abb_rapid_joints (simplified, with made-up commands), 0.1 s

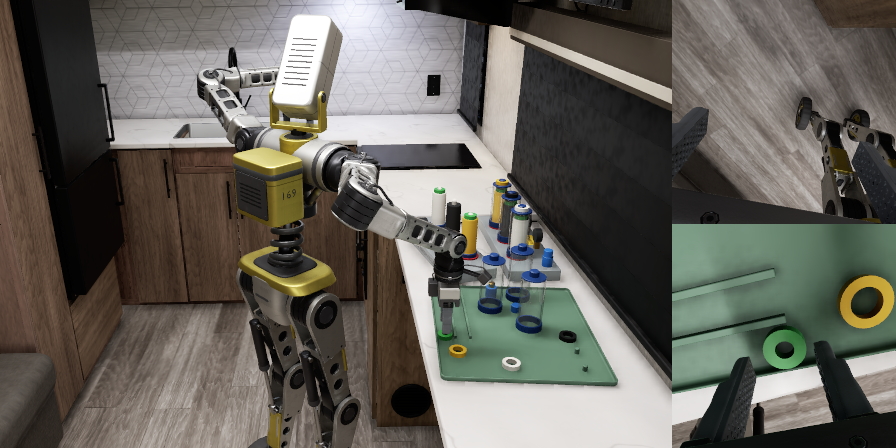R joints 78 140 -113 130 -104 61 39, 83 -480 44, 0 0 -100, -73 -69 0, 46. L joints -7 115 17 107 117 -91 22, 359 395 295, 0 0 -100, 0 -100 0, 110. Torso joints 483. Base. Camera -1020 -1314 862, 62 69 -38, 74 -67 -1
T_ROB_R: MoveAbsJ [78.5,139.6,-113.3,130.4,-104.1,60.9,39.3], v10, fine, tool0;
T_ROB_R: g_MoveTo 45.8;
T_ROB_L: MoveAbsJ [-7.3,115.4,17.0,106.8,116.6,-90.7,22.4], v10, fine, tool0;
T_ROB_L: g_MoveTo 110.0;
Set_torso [483.0];
Set_base [0.0,0.0,0.0];

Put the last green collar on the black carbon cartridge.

T_ROB_R: MoveAbsJ [75.4,136.0,-116.7,128.7,-106.2,54.7,41.9], v150, fine, tool0;
T_ROB_L: MoveAbsJ [-7.2,115.3,17.0,106.9,116.5,-90.6,22.5], v10, fine, tool0;
Set_torso [484.2];
